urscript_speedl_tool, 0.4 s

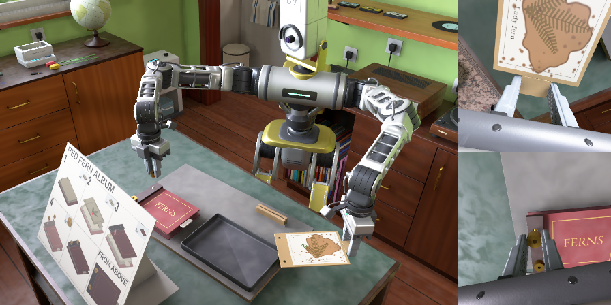R -229 772 1041, 0 100 1, 86 0 -51, 20. L 314 792 757, 0 100 0, -6 0 100, 39. Base. Camera 1718, 0 56 83, 100 -1 0

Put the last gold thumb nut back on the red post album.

speedl(in_tool([-0.020, -0.001, -0.004, -0.01, -0.01, -0.34]), a=5) # right
rq_move(219) # right
speedl(in_tool([0.000, 0.000, 0.000, 0.00, 0.00, 0.00]), a=5) # left
rq_move(184) # left
set_base([0.000, 0.000, 0.000])
